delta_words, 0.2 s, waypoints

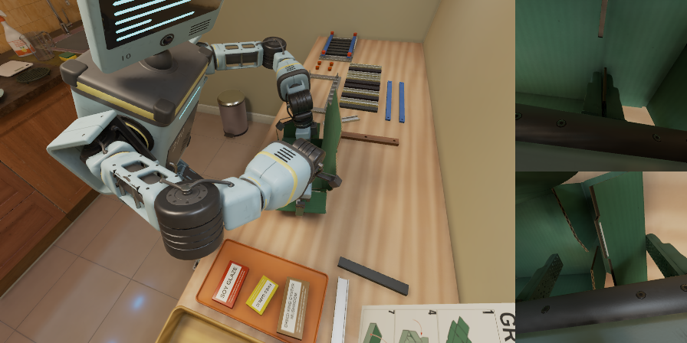R 91 616 442, 2 98 19, -14 19 -97, 110. L 151 661 691, 19 98 -5, 23 1 97, 2. Base. Camera 677, -5 75 66, 100 7 0

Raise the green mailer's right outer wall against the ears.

R right 3 up 25 away 13 tipaway 9 tipright 1 L left 1 down 19 tipleft 1 close 2 B500500500
